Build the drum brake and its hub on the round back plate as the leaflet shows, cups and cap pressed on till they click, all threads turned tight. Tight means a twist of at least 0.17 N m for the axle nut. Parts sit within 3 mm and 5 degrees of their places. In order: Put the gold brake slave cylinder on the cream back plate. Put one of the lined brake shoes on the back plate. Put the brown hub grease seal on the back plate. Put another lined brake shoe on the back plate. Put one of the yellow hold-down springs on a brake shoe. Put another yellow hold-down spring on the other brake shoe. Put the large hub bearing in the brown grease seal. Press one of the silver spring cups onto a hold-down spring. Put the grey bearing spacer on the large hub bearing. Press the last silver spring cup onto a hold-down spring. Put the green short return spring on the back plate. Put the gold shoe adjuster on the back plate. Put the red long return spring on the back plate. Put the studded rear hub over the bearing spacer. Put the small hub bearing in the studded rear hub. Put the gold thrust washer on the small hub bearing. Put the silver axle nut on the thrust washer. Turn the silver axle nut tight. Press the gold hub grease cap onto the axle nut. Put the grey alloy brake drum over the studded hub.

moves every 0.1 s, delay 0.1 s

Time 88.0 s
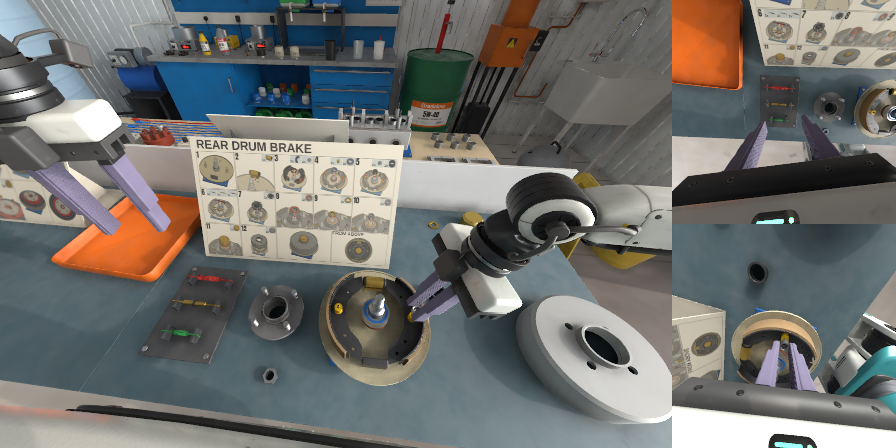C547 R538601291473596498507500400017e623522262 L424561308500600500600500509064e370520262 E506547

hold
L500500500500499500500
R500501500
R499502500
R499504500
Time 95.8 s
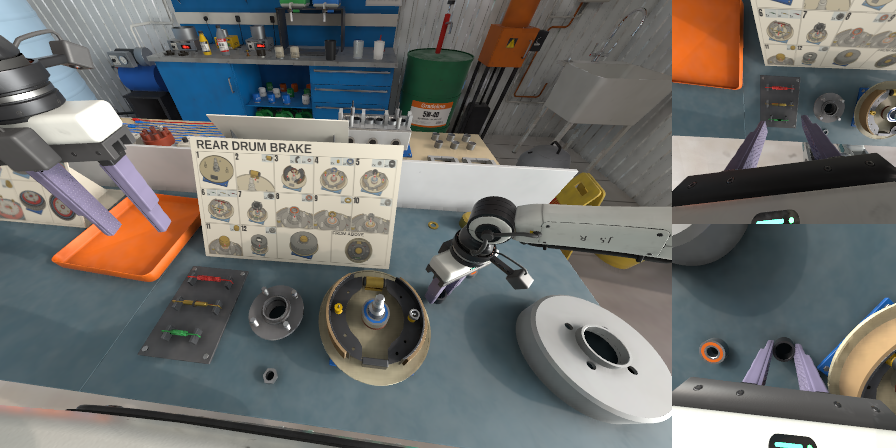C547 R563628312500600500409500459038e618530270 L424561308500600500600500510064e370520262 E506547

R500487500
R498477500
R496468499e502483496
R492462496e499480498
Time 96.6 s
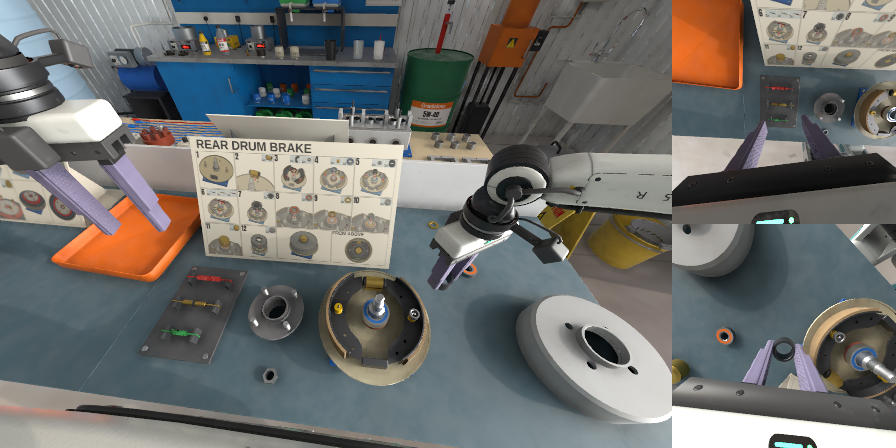C547 R556602309500600501409500459038e617518268 L424561308500600500600500510064e370520262 E506547

R466469486
R463474484
R461477483
R460480483
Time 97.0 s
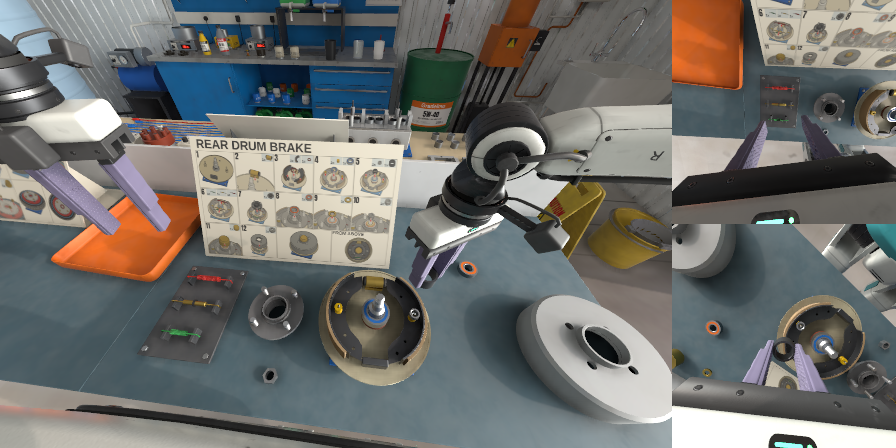C547 R540589302501600500409501459038e610510273 L424561308500600500600500510064e370520262 E506547

R459484483
R462496484e471489515
R467509486
R481521492
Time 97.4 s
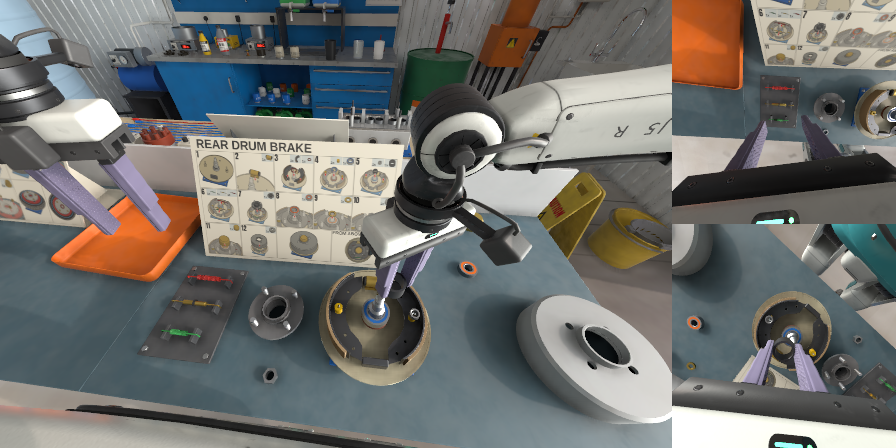C547 R524585295501600500409501459038e597504280 L424561308500600500600500510064e370520262 E506547

R494527498
R500523500
R500515500
R500508500
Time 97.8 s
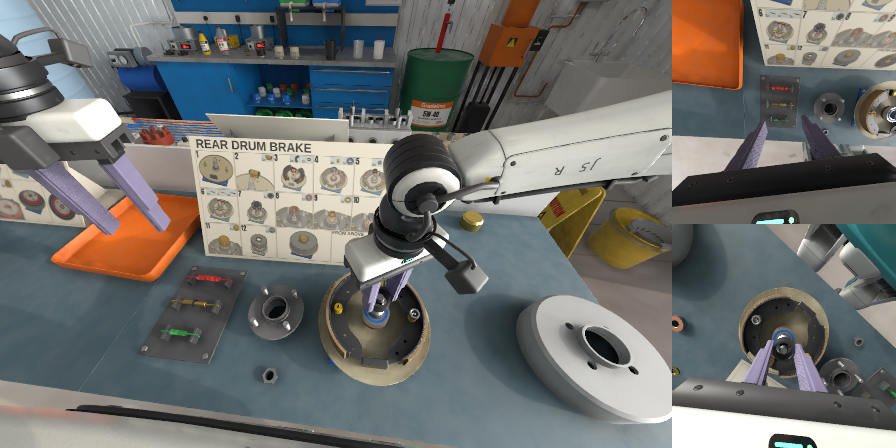C547 R520595293500600500409500459038e592508284 L424561308500600500600500510064e370520262 E506547

hold
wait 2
R500500500
R501501501
R501503501
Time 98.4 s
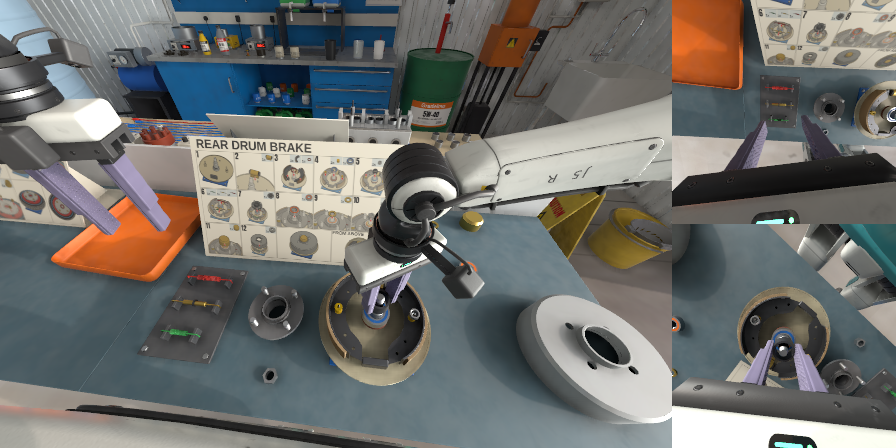C547 R520596293500600500409500459038e592509285 L424561308500600500600500510064e370520262 E506547

R500504500
R500505500
R500505500
R500505500
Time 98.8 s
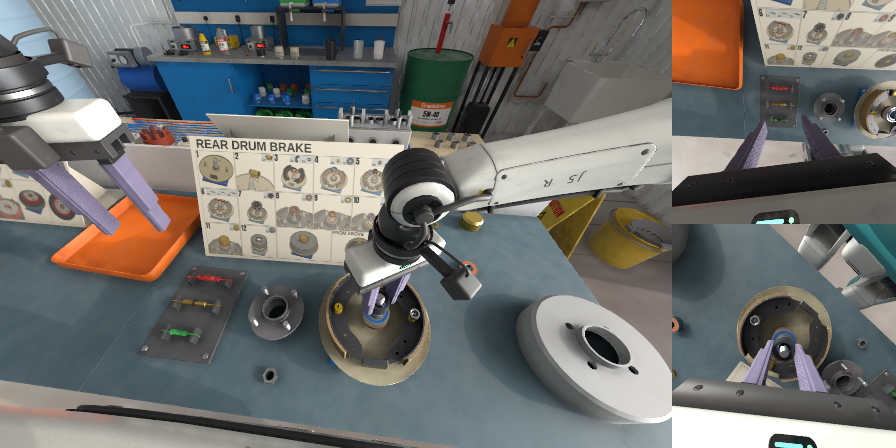C547 R520598294500600500409500459038e592510285 L424561308500600500600500510064e370520262 E506547

R500505500
R500505500
R500505500
R500505500
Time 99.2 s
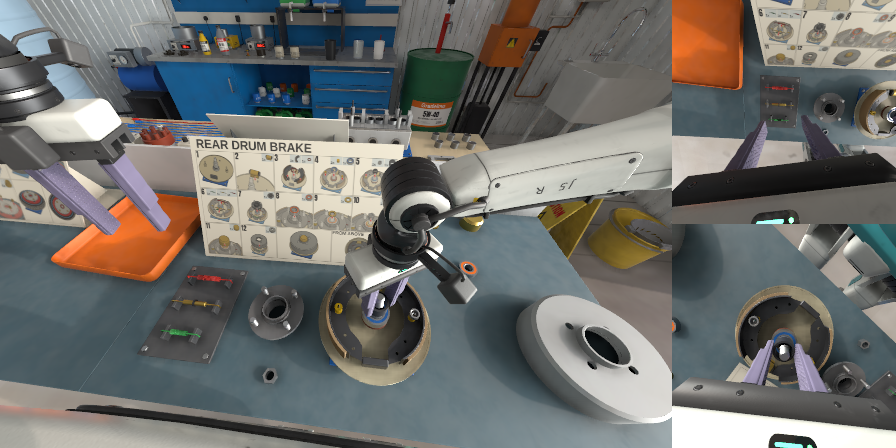C547 R520600294500600500409500459038e592512285 L424561308500600500600500510064e370520262 E506547

R500506501
R500505501
R500505501
R500505501
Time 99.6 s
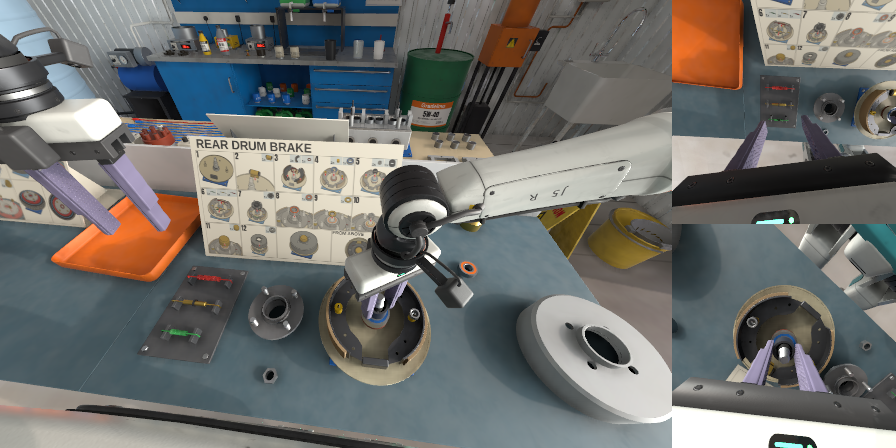C547 R520603293500600500409500459038e592513286 L424561308500600500600500510064e370520262 E506547

R500505501
R500505501
R500505501
R500506501
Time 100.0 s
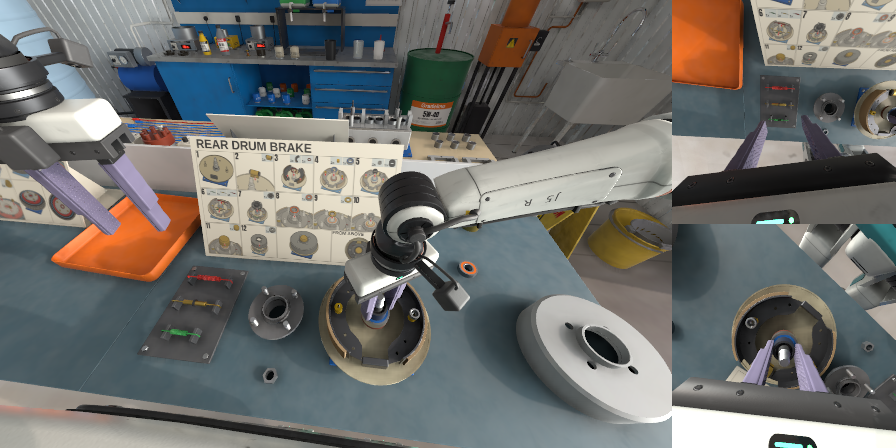C547 R520604294500600500409500459038e592514286 L424561308500600500600500510064e370520262 E506547

R500500501
hold
hold
hold
